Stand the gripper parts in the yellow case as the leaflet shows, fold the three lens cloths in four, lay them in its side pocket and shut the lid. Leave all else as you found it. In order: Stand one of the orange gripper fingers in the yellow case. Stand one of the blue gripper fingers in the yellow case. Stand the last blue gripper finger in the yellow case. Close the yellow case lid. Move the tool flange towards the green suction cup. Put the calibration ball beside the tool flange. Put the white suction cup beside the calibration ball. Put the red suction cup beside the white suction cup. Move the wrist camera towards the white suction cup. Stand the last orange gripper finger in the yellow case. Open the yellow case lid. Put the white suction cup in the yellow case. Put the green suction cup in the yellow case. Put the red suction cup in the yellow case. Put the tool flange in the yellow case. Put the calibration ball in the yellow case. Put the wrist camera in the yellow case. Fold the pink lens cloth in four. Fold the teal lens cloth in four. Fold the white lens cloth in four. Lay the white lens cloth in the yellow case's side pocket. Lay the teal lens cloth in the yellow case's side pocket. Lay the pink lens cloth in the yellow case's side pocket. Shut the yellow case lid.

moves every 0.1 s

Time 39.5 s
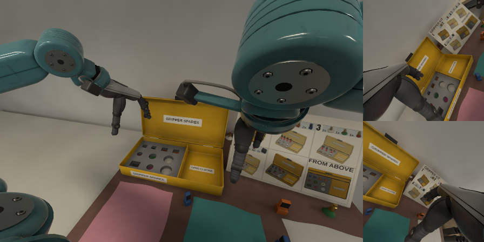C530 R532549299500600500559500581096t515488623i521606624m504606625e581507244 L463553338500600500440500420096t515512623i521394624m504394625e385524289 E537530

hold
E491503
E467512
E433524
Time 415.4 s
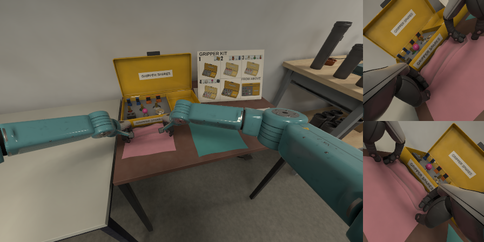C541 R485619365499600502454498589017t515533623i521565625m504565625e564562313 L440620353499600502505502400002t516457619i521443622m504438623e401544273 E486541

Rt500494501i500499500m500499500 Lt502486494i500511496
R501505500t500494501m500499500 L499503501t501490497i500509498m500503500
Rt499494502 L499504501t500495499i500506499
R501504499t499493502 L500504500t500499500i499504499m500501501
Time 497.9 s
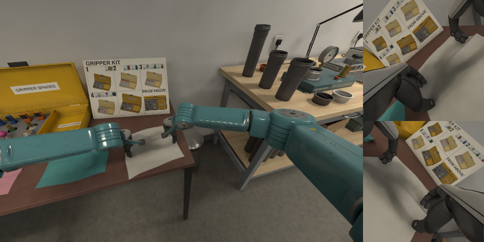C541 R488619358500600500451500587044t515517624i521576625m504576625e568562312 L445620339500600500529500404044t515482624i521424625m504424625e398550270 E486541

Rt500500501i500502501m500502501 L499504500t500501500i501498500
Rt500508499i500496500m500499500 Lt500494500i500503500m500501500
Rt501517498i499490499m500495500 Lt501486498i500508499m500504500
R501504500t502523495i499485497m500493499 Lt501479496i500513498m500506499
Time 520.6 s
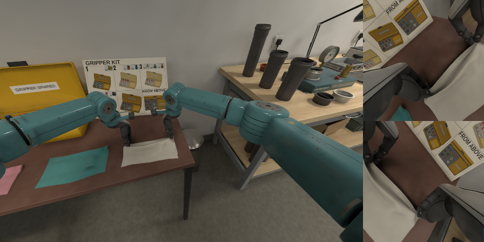C541 R487617357511591460466541585000t513542624i522550625m505552625e549557313 L442616345512591461513459410000t515460625i522449626m505452624e409549277 E486541

R496501514 L496501514
R497501510 L497501510
hold
R499500502 L500500502
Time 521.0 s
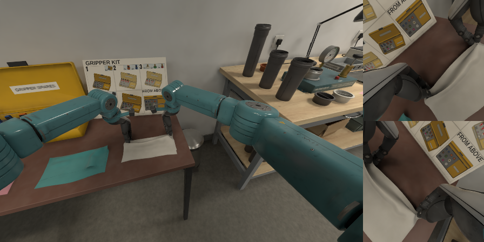C541 R486617362511591461466540585000t513542624i522550625m505552625e544556312 L441617349512591461513459410000t515460625i522449626m505452624e414550279 E486541

hold
R500500500 L500500500
hold
hold
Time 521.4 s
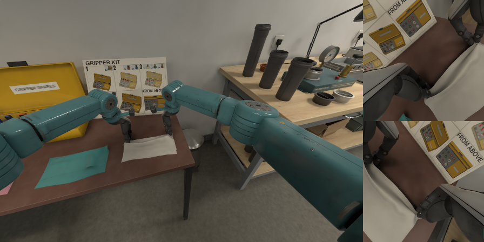C541 R486617362511591461466540585000t513542624i522550625m505552625e544556312 L441617350511591461513460409000t515460625i522449626m505452624e414550279 E486541

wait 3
R500499501 L500499501
Rt505525487i497483491m499493495 L499499501500500501500t503471486i498518491m500505496
R499499501t503506496i499500497m499503498 L500498501t501491495i499502497m500494499
R499499501499500500500t502490500i499512500m499511500 L500498501t500508499i500489500m500486501
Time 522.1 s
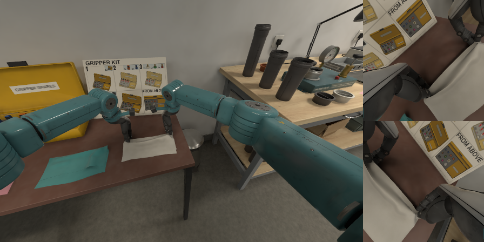C541 R486616362511591461466540585000t513543623i522553625m504554624e543556312 L441616350511591461513460409000t515459624i521446626m504448624e414550279 E486541

R499498501t502486501i499514500m500512501 Lt500512500i500485500m500485501
R500498501t502484502i499513500 L499499502t500515501i500488499m500487501
R500498501t500493501i500505500 Lt500507501i500496500m500496501
R500499501500501500500t500499500 L500498501t500502500
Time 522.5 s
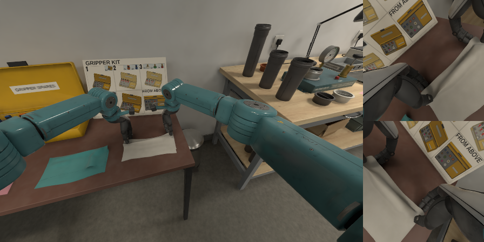C541 R485616363511591460466541585022t515528624i521566625m504565626e542555312 L441616350511591461513460409023t515472624i521434625m504434625e415550279 E486541

R499499501m500499500 Lt500499500m500502500
Rm500499500 Li500501500
Ri500499500
hold
R501499500501500500500 L500499500
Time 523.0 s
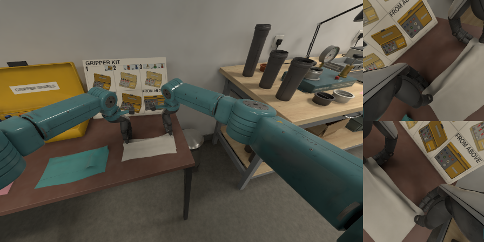C541 R485615363510591460467541585020t515529624i521564625m504564626e542555312 L441615351511591461513460409021t515471624i521435626m504436625e415550279 E486541

R501493501504500501500 L500494501503500501500
R500487501506499502500 L500487501506499502500e488488496
R500483500508499502500 L500483501508499502500
R500484500508500502500 L500484500507500501500
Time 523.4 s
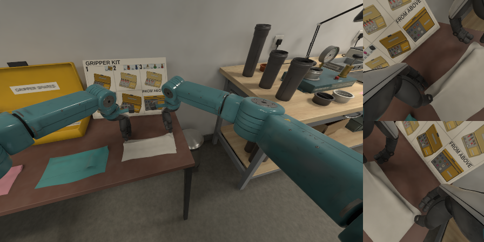C541 R485611364509594468465533588020t515529624i521564625m504564626e548554314 L441611351509594468515467407021t515471624i521435626m504436625e411546278 E486541

R500491501505500501500 L500491500504500501500
hold
R500500500 L500500501500500500500
hold
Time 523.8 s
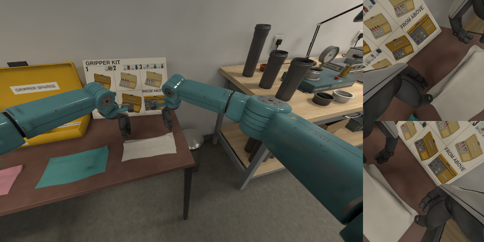C541 R485609364508596472465529589020t515529624i521564625m504564626e550553314 L441609352508596472515471406021t515471624i521435626m504436625e409545277 E486541

L500500500
hold
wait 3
R498498497501496501500t500497500i500503500m500503499 L498497497502501500500
R496496495503492502500t500492500i500509500m500509499 L496493493503502501500
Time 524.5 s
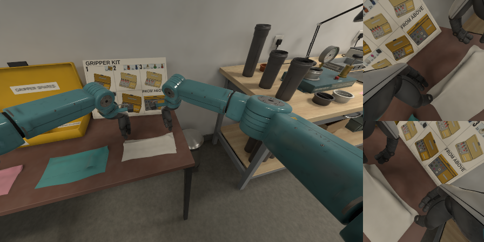C541 R485609364508596473463528588021t515529624i521565625m504565625e551554314 L440609351508596472515471405021t515471624i521435626m504436625e408544276 E486541

R494494493504488502500t500487500i500513500m500514500 L494490489505504502500
R493494491505485502500t500484500i500516500m500516500e511497501 L494488487506504502500
R492493490505483503500t500486500i500513500m500513500 L493488486506504502500
R492493490505483503500m500507500 L493488486506504502500
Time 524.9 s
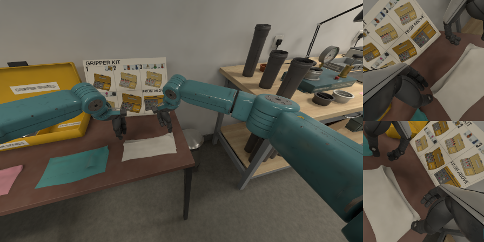C541 R482606361510598482444521580055t515512624i521582625m504583625e555553315 L437604347504598480510480403021t515471624i521435626m504436625e399541271 E486541

R492494490505484503500t500496500 L493490485505505501500
R493495491504484503500 L492491484504505501500
R492496491504483503500 L491493484503505500500
R492497491503483503500 L491495484503505500500
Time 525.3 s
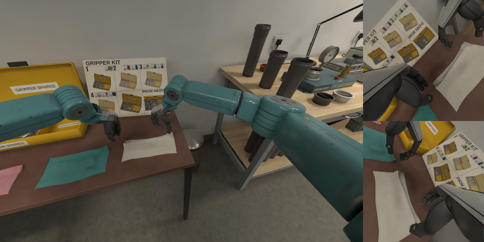C541 R479604357509599491425513565062t515508624i521585625m504585625e559554315 L434600340501599487503487401021t515471624i521435626m504436625e390540264 E486541

R492499492502483503500 L491497483502505500500e484496483
R492500492502483503500 L491497483502505500500e485496483
R492502492501483503500 L491497483502505499500e485498482
R492503491501483502500 L490498483502505499500
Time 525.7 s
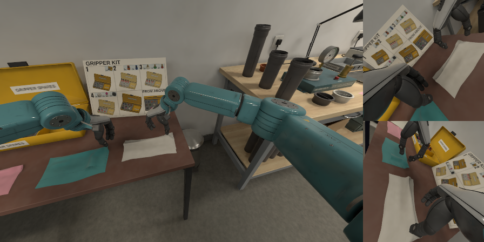C541 R475604354506600496411507545062t515508624i521585625m504585625e559556314 L430599333500600491496491400021t515471624i521435626m504436625e383539256 E486541

R492503492501483502500 L490498483502505500500
R492503492500483502500 L491498483501505500500
R492503492500483502500 L491497484501505500500
R491503492501482502500 L490497484502504499500
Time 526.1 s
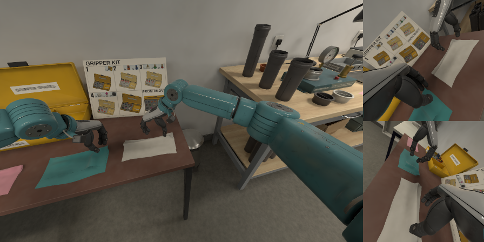C541 R472605350504600498402505521062t515508624i521585625m504585625e556558314 L426597326500600494488494401021t515471624i521435626m504436625e378539248 E486541

R492504492501482502500 L490497483502504499500
R492504493500483502500 L491498483502505500500
R492507493500483503500 L491497483502505500500
R493511493500483502500 L491498483502505500500
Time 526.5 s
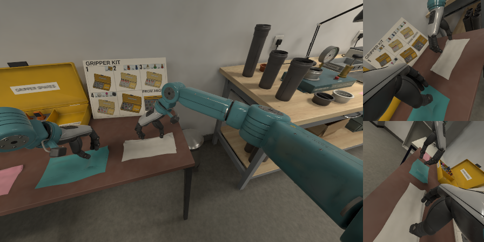C541 R468607347501600499400501495062t515508624i521585625m504585625e551560313 L422596319500600498482498402021t515471624i521435626m504436625e373539239 E486541

R494518495501485502500 L491498484501505499500
R495524497500489501500 L492498486501504499500
R498523499500494500500 L494498490501503500500
R499516500500497500500 L496499493501502500500
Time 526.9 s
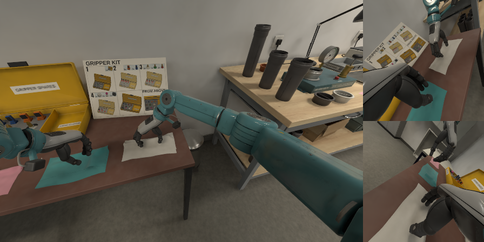C541 R466616345499600499402499478062t515508624i521585625m504585625e545564310 L419595313500600500476500403021t515471624i521435626m504436625e370539231 E486541

R500509501 L498499496
hold
R500500500 L500500500
hold
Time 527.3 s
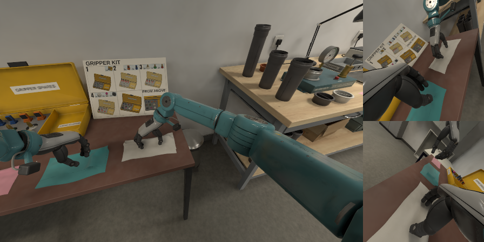C541 R466618345499600499403499477062t515508624i521585625m504585625e544565310 L418595312500600500475500403021t515471624i521435626m504436625e370539229 E486541

hold
hold
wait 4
R500502500
R500503500
